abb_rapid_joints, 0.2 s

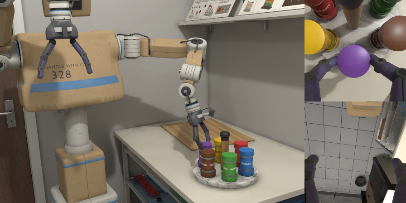R joints 141 -3 -121 70 -84 58 61, 393 -115 468, 0 0 -100, 0 100 0, 126, tips 0 -74 146, 0 74 147. L joints 85 63 -111 112 -62 -29 -104, 365 426 112, 26 15 -95, 51 -86 0, 47, tips 0 30 145, 0 -34 146. Torso joints 619. Base. Camera 1365 -340 568, -86 46 -21, 48 88 -4
T_ROB_R: MoveAbsJ [141.3,-2.9,-120.5,69.6,-83.6,58.4,61.1], vmax, fine, tool0;
T_ROB_R: g_MoveTo 126.1;
T_ROB_R: Set_thumb [0.0,-74.4,146.1];
T_ROB_R: Set_index [0.0,73.6,146.7];
T_ROB_L: MoveAbsJ [85.2,63.0,-111.3,111.7,-62.2,-28.6,-104.1], vmax, fine, tool0;
T_ROB_L: g_MoveTo 47.0;
T_ROB_L: Set_thumb [0.0,29.8,144.9];
T_ROB_L: Set_index [0.0,-33.7,145.5];
Set_torso [619.1];
Set_base [0.0,0.0,0.0];

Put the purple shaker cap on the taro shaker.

T_ROB_R: MoveAbsJ [141.5,-3.0,-120.6,69.5,-83.6,58.6,61.0], vmax, fine, tool0;
T_ROB_L: MoveAbsJ [85.2,63.3,-111.3,111.8,-62.4,-28.2,-104.3], vmax, fine, tool0;
T_ROB_L: g_MoveTo 28.8;
T_ROB_L: Set_thumb [0.0,30.8,144.9];
T_ROB_L: Set_index [0.0,-32.7,145.5];
Set_base [0.0,0.1,0.0];
